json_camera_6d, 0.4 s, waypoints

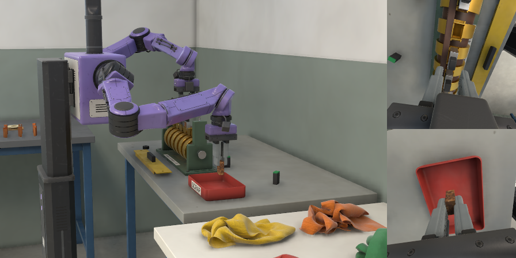R 89 106 1828, 0 98 18, -95 5 -30, 15. L -28 -81 2263, -1 98 18, -95 5 -30, 30. Base. Camera 1356, 0 -98 -17
{"right": {"position": [0.089, 0.106, 1.828], "rotation": [0.306, 0.174, -0.936, -0.952, 0.053, -0.302], "gripper": 0.015}, "left": {"position": [-0.028, -0.081, 2.263], "rotation": [0.304, 0.173, -0.937, -0.953, 0.050, -0.300], "gripper": 0.030}, "base": [0.000, 0.000, 0.000]}

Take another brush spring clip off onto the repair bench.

{"right": {"position": [0.091, 0.113, 1.821], "rotation": [0.307, 0.164, -0.938, -0.952, 0.054, -0.302], "gripper": 0.012}, "left": {"position": [-0.025, -0.078, 2.255], "rotation": [0.304, 0.163, -0.939, -0.953, 0.053, -0.299], "gripper": 0.030}, "base": [0.000, 0.000, 0.000]}
